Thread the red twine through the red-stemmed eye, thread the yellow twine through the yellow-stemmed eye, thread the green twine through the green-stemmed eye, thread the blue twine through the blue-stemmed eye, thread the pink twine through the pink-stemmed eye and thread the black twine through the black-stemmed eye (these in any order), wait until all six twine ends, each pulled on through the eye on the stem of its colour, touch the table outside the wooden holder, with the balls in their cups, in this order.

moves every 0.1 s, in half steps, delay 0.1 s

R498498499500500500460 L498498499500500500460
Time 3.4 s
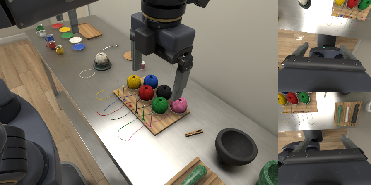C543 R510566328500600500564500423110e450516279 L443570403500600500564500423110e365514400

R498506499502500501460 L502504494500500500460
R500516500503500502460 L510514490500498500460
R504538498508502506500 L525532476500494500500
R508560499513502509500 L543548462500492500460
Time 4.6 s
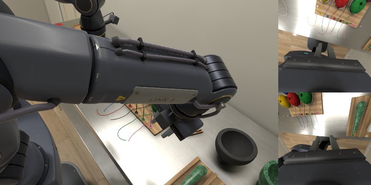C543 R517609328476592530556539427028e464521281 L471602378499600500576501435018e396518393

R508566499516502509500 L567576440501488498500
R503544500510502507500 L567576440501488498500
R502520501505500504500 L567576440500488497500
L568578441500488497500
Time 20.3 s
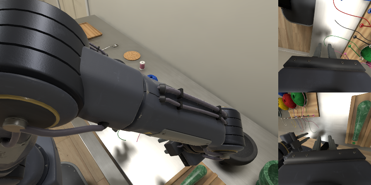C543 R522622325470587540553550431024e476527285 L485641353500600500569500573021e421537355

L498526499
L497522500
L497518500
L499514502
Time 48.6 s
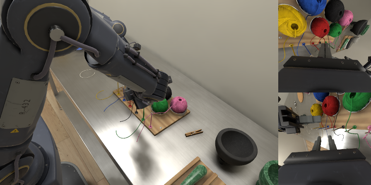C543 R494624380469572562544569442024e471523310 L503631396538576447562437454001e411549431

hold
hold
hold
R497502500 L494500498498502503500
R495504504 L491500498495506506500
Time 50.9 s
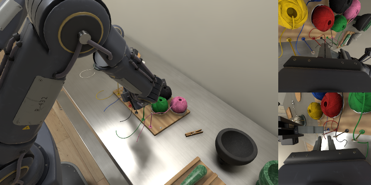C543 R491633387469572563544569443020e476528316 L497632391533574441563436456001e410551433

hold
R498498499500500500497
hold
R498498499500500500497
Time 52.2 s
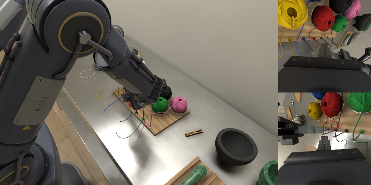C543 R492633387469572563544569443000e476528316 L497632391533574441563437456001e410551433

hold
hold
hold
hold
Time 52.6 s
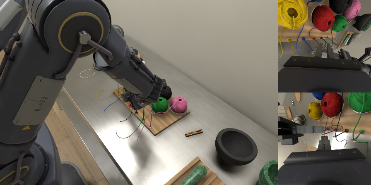C543 R492633387469572563544569443000e476528316 L497632391533574441563437456015e410551433

L491488506
L483478510
L470470507
R496500499 L463474500
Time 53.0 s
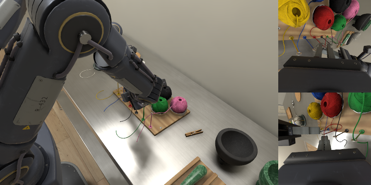C543 R492633387469572563544569443000e476528316 L495630393533574441563436456015e408549433

R489502492495500496500 L471480499
R479506485490500490500e476486505 L487490501
R461512472482500484500e458474504 L494494501
R446520458473500480500 L493492502
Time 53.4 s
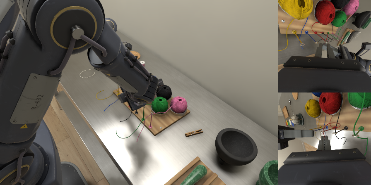C543 R489634385472576559547565440000e474526317 L491627393533574441563436456015e403545433

R435530447469500477500 L489488505
R430540443471500476500 L488486506
R428548439472500477500 L485486507502500501500
R428550439471500479500 L484486505503500502500
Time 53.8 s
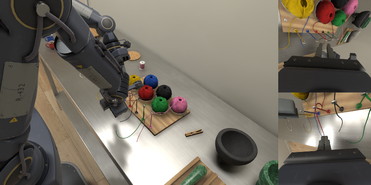C543 R476641374485589542555543428000e463520317 L489624394533574441563436456015e401544433

R429548441473500480500 L481484506508498503500
R437544447476500482500 L478484506509498504500
R454532458482500487500 L475484504514498508500
R470520473489500492523 L475488504517498510500
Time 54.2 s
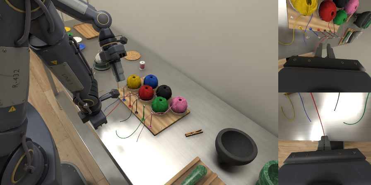C543 R462650363498597526559522422000e455519325 L485621395532578446565441453015e398540431

R485510487494500495500 L474490501522496511500
R493504492 L473496500523496512503
R490498493500500503500 L474502495524496515500
R481494486501498506500 L476510492524494515500
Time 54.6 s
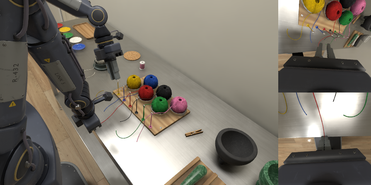C543 R460652360501598522560517422000e451519329 L480620396526587459571453447015e396532424

R471490476501498508500 L480518490524494515500
R464484471500498510500 L482524491524494515500
R476464472499498514500 L481528489524494518500
R494442478500496517500 L482528487523494517500
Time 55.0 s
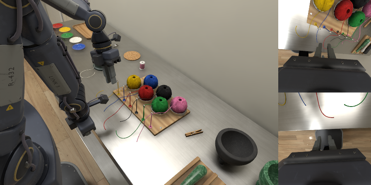C543 R454650356494597522559521422024e451518324 L476624394518595475578471444018e398528415

R526428492504496518500e460476433 L484526488521494515500
R553426502509498519500e491486438 L485526489519494514500
R581436515510498517500e519498464 L489526492516494512500
R594450524512500514500e536508492 L490526493515494511500
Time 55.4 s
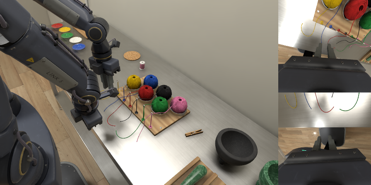C543 R460636355481595526558532425024e444513311 L473630392508599489582488444018e404527407

R602456530513500512500e543512512 L489524495511496508500
R599460528515500511500e543514522 L491522496510496507500
R590462526513500509500 L492522497506498505500
R579466524512500507500 L494524495506498505500
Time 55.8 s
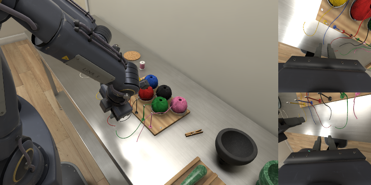C543 R481627360473590534555544428024e452515311 L472635391502600497584497447018e409528402

R554476517509500504500 L495522496
R535484510506500505500 L495524496
R514492505 L497524500502500501500
L497524500
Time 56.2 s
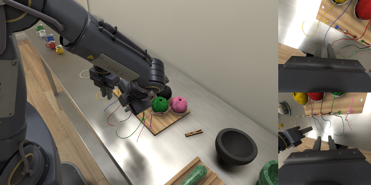C543 R492623363469587539553550431024e458518315 L471640391501600499585499447018e412530400

L498522499
L497520500
L497520500
L498518499
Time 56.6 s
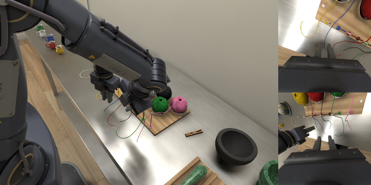C543 R492622363469587539553550431024e458518315 L471645391500600500585500447018e415532399

L498514499
L498508499
L497506500
hold
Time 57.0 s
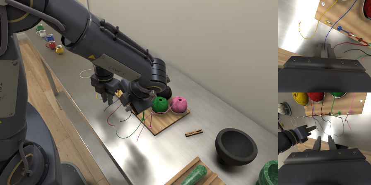C543 R492622363469587539553550431024e458518315 L471648391500600500585500447018e417533399

hold
L498500499
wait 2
L498508499500498500500
L498516499
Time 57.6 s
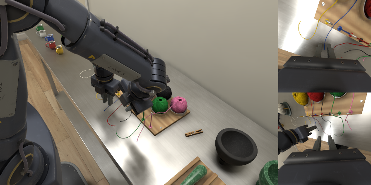C543 R492623363469587539553550431024e458518315 L471648391500600500585500447018e417533399

L498522499500498500500
L497522500
L497518500500498500500
L498514499498498499497
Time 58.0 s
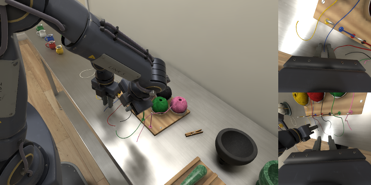C543 R492623363469587539553550431024e458518315 L471653391500600500585500448018e420535399

hold
L497502500500500500496
hold
L498502499500500500497
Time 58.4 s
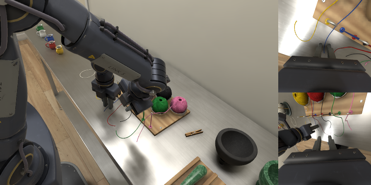C543 R492622363469587539553550431024e458518315 L471654391500600500586500449015e420536399

hold
L498502499500500500497
hold
L497502500500500500497
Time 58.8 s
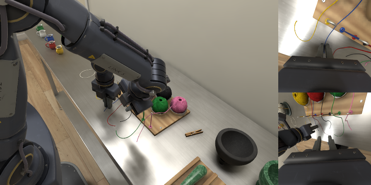C543 R492623363469587539553550431024e458518315 L471654391500600500586500449007e421536399

hold
R497498500 L497500500
R496498505503502500500 L497490500
R496498509 L497474500498504499500
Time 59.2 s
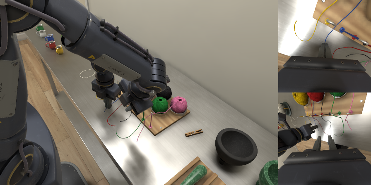C543 R492623363469587539553550431024e458518315 L471654391500600500586500449001e421536399

R494500518504502501500 L500444503496512495496
R493500527509502502500 L504420508494520488500e444466533
R492502538510504503500 L511400515485534479500e422466559
R487502548515506503500 L521396525477544471500e414478580
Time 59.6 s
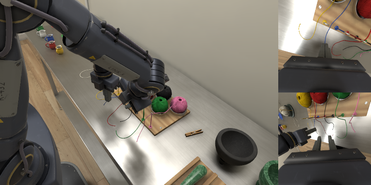C543 R491623368469584544551554433024e459518316 L472642392505600496580494440000e414532402

R487502558516506505500 L542412541467542464500e429508599
R487502562519506504500 L564436555462534460500
R489502559518506503500 L575468560460522463500
R489502552516506502500 L577492557463514466500
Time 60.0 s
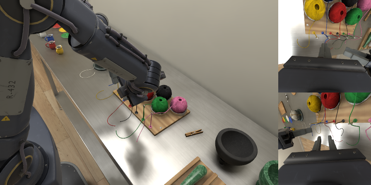C543 R489624380469578554547562437024e462520319 L482626400525592470556461427000e400532420

R491500543513504502500 L565514530469508472500
R492502531510502503500 L549524504474504478500
R495500521509502502500 L533526489479504485500
R496498512 L521520488487502488500
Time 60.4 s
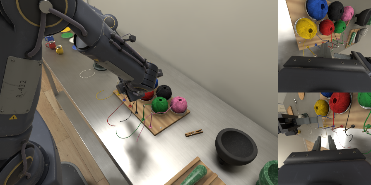C543 R488624388469573561544568442024e464522321 L495629405538578450543437435000e401547436

R496498505 L509510492
hold
hold
L498500499
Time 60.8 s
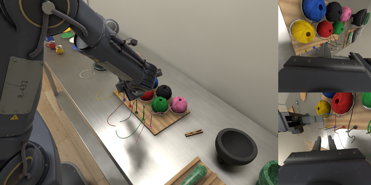C543 R487624389469572563544569442024e465522321 L496631404541574447540433437000e402552439

hold
hold
hold
R500500497 L500500497
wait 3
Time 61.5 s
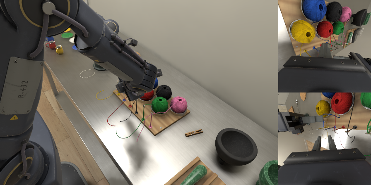C543 R487624389469572563544569442024e465522321 L497632404541574447540433437000e403553439

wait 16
R499502502 L496496492
R496504505 L495494486
R493510510e501508518 L493494485
R489516515e502510524 L493496490
R489520519 L489498492
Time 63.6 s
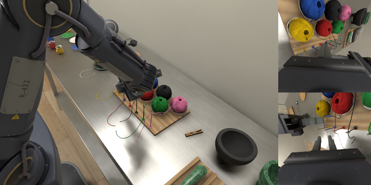C543 R487626390469572563544569442024e465523323 L496631402541574447540433437000e402552439

R487522521 L486498492
R489522519 L483500493
R488520516 L482500491
R492514511 L482502491
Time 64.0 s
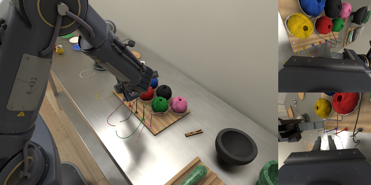C543 R485630394469572563544569442024e466525328 L494631401541574447540433437000e401550439

R495508506 L484500491
L491500496
hold
R498498499
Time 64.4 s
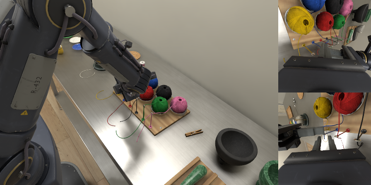C543 R484632396469572563544569442024e467527329 L491631400541574447540433437000e399549439

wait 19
R498500499500500500497
hold
hold
hold
R498498499501500498497
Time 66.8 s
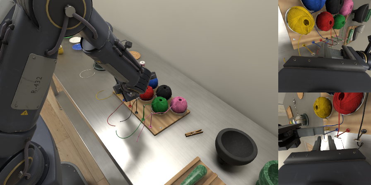C543 R484633396469572563544569442020e467527329 L491631400541574447540433437000e399549439

hold
R498498499500500500497
hold
R498498499500500500497
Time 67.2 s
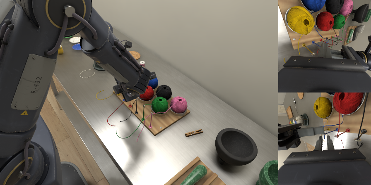C543 R484633396470572563544569443014e467527329 L491631400541574447540433437000e399549439

hold
R498498499500500500497
hold
R498498499500500500497
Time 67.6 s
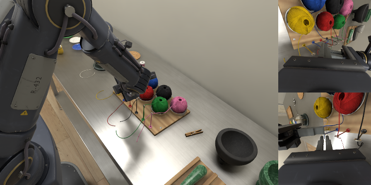C543 R484632396470572563544569442007e467527329 L491631400541574447540433437000e399549439

hold
L498498499500500500515
R498500499
hold
hold
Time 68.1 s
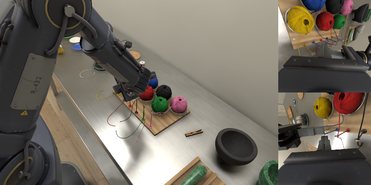C543 R484632396469572563544569442000e467527329 L491631400541574447540433437000e399549439

hold
hold
L496496499
L489486505
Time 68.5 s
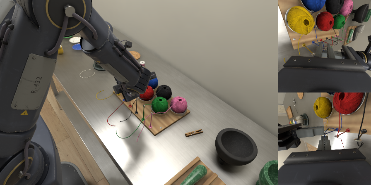C543 R484633396469572563544569442000e467527329 L491631400541574447540433437015e399549439

L478476509
L466472505
R497498498 L460472500
R490502490495500496500 L466474500
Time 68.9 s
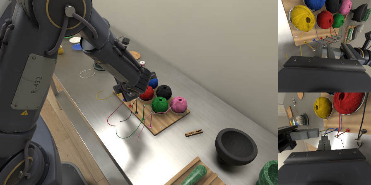C543 R484633396469572563544569442000e467527329 L487628401541574447540433437015e395546439

R479506482490500490500 L471474506502508501500
R463514470480500483500 L468472509505528504500
R450528460469500477500 L463470513511550505500
R447548454461500472500 L466476510515568506500
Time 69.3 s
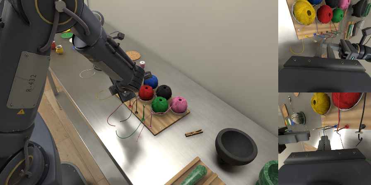C543 R480634393474578557548562438000e463524329 L481622402536575445536435433015e389543438

R456564452458500469500e419498560 L470484507520580507506
R465568457461500469500e416512574 L472494507521584505500
R472562464467500474500e420520575 L472500507523586502500
R480544473477500481500e437522558 L474506505522586497500
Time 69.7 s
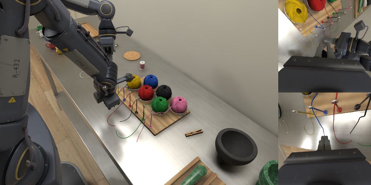C543 R471646384491594534557532425000e447522338 L474619405503583445498445417015e397546437

R490526483485500489524e460516538 L476510505522584494500
R494510491494500495500e481508519 L478518506520586493500
R495502494e495502504 L478520506518584489500
R487496491499498502500e502496494 L478520506516584485500
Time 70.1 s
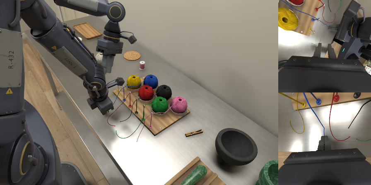C543 R468652381501598522560517422000e438526346 L469621406478591465447458426021e406548433

R477494483499498504500e502492487 L477520508515584483500
R468490476501498508500e504488481 L478520506511584481500
R464486471502498511500e503484472 L478520506508584479500
R470472470501498513500e496480465 L478520509505584479500
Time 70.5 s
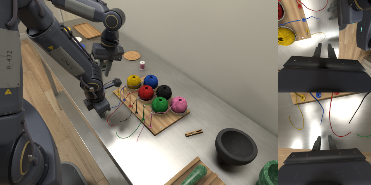C543 R464651378497598522560519422025e438524344 L465626408475596489409473468021e406547432

R483454473501498516500 L478522509504586478500
R503428482503498520500 L477526508499586477500e459502529
R526414495507498520500 L477530508495584479500e454510536
R550416517515498521500 L478542509491580481500e457522538
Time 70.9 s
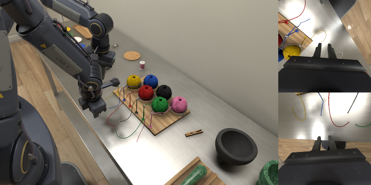C543 R461643373487596523559527423025e437519334 L461630410488599502404488525021e399546436

R565430530519498519500 L484552505492568484500e468528536
R568440535520500517500 L489562502494542491500e489534529
R556450531518500513500 L496562499498520496500
R539466521513500509500 L497552498
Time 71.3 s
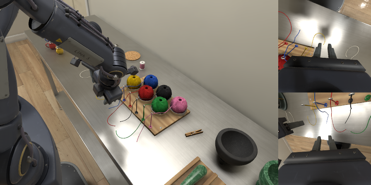C543 R472627378474590534555543428025e445517326 L457641412499600500425499566021e393551443

R523478512 L498532499
R509490504503500502500 L497514500
R502496501 L498504499
hold
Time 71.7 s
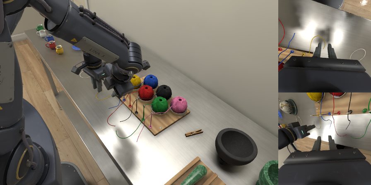C543 R478623381470587539553549431025e449518325 L457649412500600500427500568021e396555444

hold
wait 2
L498496499
hold
hold
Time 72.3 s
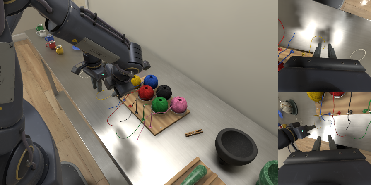C543 R478623381470587539553550431025e449518325 L457648412500600500427500568021e396555444

hold
L500508497498498499500
L500518497498496499500
L498524496500494500500
L498522496
